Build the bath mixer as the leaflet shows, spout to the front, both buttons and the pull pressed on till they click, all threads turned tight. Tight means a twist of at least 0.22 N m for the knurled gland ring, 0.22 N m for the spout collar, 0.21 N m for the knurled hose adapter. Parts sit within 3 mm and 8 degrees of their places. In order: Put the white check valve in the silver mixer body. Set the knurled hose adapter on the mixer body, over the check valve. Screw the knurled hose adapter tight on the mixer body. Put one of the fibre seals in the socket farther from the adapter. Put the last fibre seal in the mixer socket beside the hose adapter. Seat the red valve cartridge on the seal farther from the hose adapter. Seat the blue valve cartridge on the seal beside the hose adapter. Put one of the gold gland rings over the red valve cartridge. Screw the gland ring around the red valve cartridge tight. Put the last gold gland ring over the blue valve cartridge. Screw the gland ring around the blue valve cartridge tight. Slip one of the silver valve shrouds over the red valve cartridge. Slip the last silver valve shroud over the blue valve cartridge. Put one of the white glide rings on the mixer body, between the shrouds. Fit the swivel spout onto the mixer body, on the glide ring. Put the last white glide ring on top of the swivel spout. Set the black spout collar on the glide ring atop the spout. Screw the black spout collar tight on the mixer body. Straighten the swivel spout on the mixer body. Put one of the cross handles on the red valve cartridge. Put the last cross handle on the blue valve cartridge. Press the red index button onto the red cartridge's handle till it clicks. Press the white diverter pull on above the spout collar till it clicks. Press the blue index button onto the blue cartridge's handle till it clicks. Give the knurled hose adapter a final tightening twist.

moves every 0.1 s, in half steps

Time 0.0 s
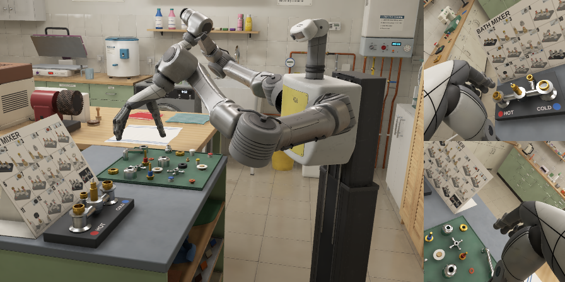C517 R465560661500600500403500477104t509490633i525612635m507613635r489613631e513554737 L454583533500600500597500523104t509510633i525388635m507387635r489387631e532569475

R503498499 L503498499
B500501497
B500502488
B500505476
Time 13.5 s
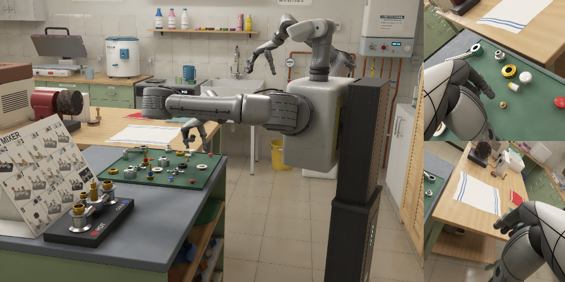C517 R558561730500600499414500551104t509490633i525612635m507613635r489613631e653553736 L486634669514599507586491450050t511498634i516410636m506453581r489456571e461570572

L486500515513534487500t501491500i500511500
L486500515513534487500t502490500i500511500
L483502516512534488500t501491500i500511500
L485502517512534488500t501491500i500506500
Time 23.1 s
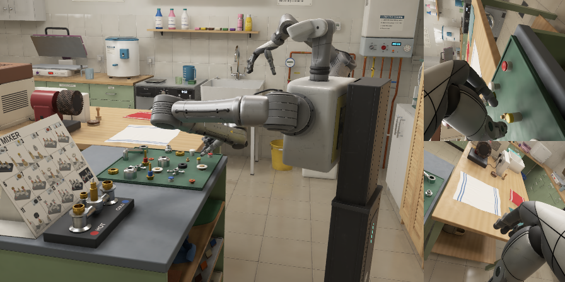C517 R558561730500600499414500551104t509490633i525612635m507613635r489613631e653553736 L494640667434575498506502400015t515471634i516427635m507453580r489456571e466579584

L483480497506488452500
L483480497508488451500e481490439
L483482497508488451500e482490438
L481482496508488451500e487498443
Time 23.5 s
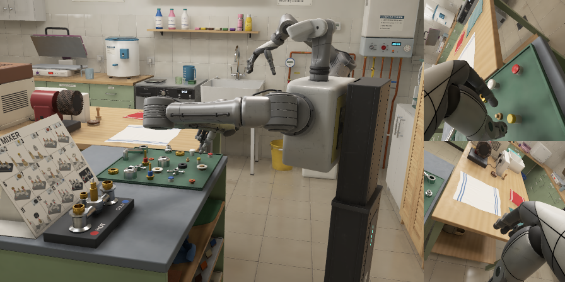C517 R558561730500600499414500551104t509490633i525612635m507613635r489613631e653553736 L492637667461592497515503401015t515471634i516427635m507453580r489456571e462577571

L481482493506488452500e489502444
L481484493506488452500e492502448
L486488496507492462500
hold
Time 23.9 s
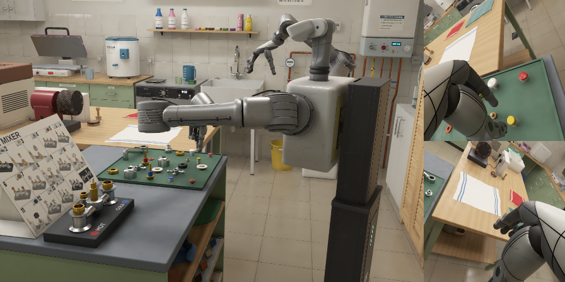C517 R558561730500600499414500551104t509490633i525612635m507613635r489613631e653553736 L490634666499600499524500403015t515471634i516427635m507453580r489456571e460578560

L499496497502498497500
hold
hold
hold
L500500496
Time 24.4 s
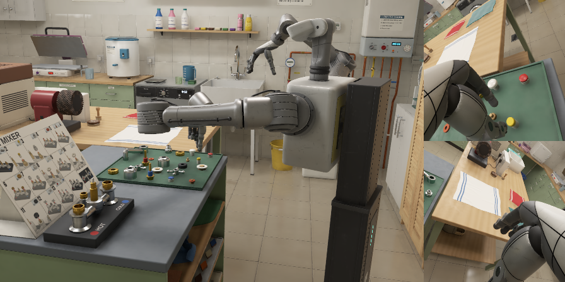C517 R558561730500600499414500551104t509490633i525612635m507613635r489613631e653553736 L489634666500600500525500403015t515471634i516427635m507453580r489456571e460578559

L500502496
hold
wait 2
Lt500501500i500498501
Lt498509501i500489502m499499510
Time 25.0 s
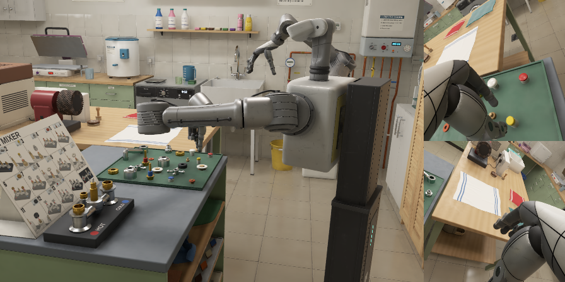C517 R558561730500600499414500551104t509490633i525612635m507613635r489613631e653553736 L489634666500600500525500403015t515471634i516427635m507453580r489456571e460578559

Lt496523502i503476502m498487536
Lt495531500i506469500m498455551
Lt496529497i506476498m499440540
Li506485497m502456515
